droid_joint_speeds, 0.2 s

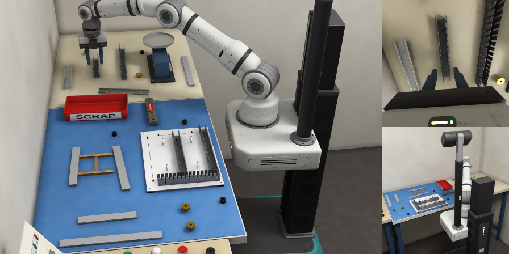R joints 29 56 50 0 74 54, 687 -351 906, 0 0 -100, -99 -11 0, 41. Torso joints 431. Base. Camera 422 1657 1959, -5 -82 -57, -100 6 0

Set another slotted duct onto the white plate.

[0.04, 0.11, -0.10, 0.00, -0.02, -0.04, 0.63, 0.000, 0.000, 0.000, 0.00]
